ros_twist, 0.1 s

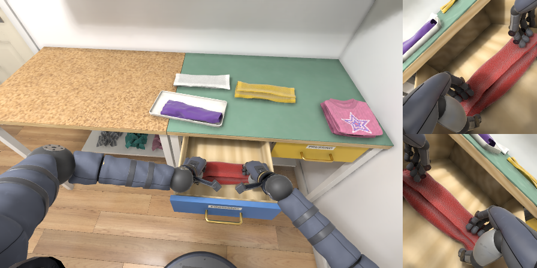R 470 -145 690, 5 5 -100, 98 21 6, 39, tips 15 20 124, 21 74 125, 4 74 126, -13 74 122, -28 75 109. L 469 41 690, 4 -5 -100, -98 20 -5, 39, tips 15 -20 124, 21 -74 125, 4 -74 125, -12 -74 121, -28 -75 109. Base. Head 5 52. Camera 125 6 1401, 61 5 -79, 9 -100 0

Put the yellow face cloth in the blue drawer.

right_twist: {linear: {x: 0.000, y: 0.000, z: 0.049}, angular: {x: 0.00, y: 0.00, z: 0.00}}
right_gripper: {position: 0.039}
right_thumb: {thumb_x: 0.000, thumb_y: 0.000, thumb_z: 0.000}
right_index: {index_x: 0.000, index_y: 0.000, index_z: 0.000}
right_middle: {middle_x: 0.000, middle_y: 0.000, middle_z: 0.000}
right_ring: {ring_x: 0.000, ring_y: 0.000, ring_z: 0.000}
right_little: {little_x: 0.000, little_y: 0.000, little_z: 0.000}
left_twist: {linear: {x: 0.000, y: 0.001, z: 0.049}, angular: {x: 0.00, y: 0.00, z: 0.00}}
left_gripper: {position: 0.039}
left_thumb: {thumb_x: 0.000, thumb_y: 0.000, thumb_z: 0.000}
left_index: {index_x: 0.000, index_y: 0.000, index_z: 0.000}
left_middle: {middle_x: 0.000, middle_y: 0.000, middle_z: 0.000}
left_ring: {ring_x: 0.000, ring_y: 0.000, ring_z: 0.000}
left_little: {little_x: 0.000, little_y: 0.000, little_z: 0.000}
cmd_vel: {linear: {x: 0.000, y: 0.000}, angular: {z: 0.00}}
head: {pan: 0.00, tilt: 0.00}
